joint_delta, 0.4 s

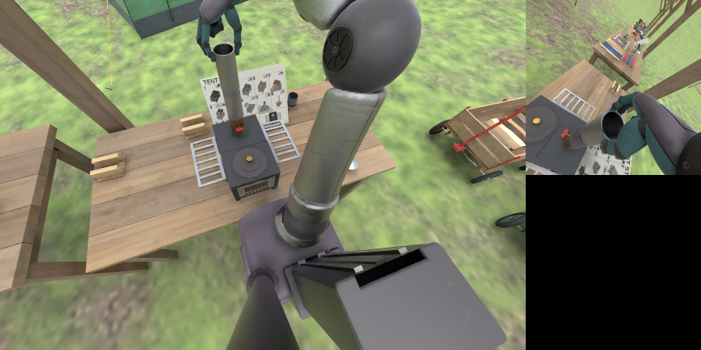R joints 27 22 32 63 26 95 -84, 509 72 523, 1 1 -100, 0 100 1, 50, tips 15 14 124, 24 79 125, 6 79 125, -10 43 56, -22 42 51. Torso joints 597. Base. Camera 1 134 802, 41 -14 -90, -32 -95 0

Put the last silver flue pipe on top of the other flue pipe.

R503498500519500486490485t502526494i498486498m500487497r500500500l501499501
